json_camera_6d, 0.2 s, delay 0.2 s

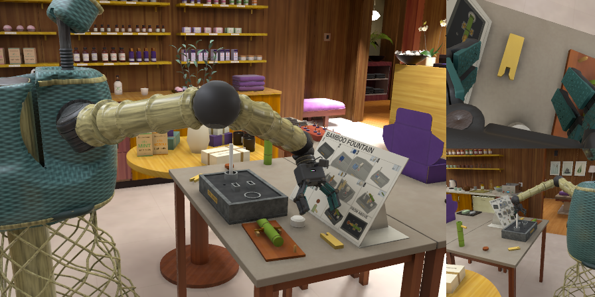R 302 188 1306, 20 89 -41, -95 7 -31, 97. Base. Camera 606, 0 -97 -26
{"arm": {"position": [0.302, 0.188, 1.306], "rotation": [0.247, -0.446, -0.860, -0.949, 0.070, -0.308], "gripper": 0.097}, "base": [0.000, 0.000, 0.000]}

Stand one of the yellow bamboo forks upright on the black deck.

{"arm": {"position": [0.323, 0.199, 1.286], "rotation": [0.227, -0.514, -0.827, -0.947, 0.084, -0.312], "gripper": 0.097}, "base": [0.000, 0.000, 0.000]}
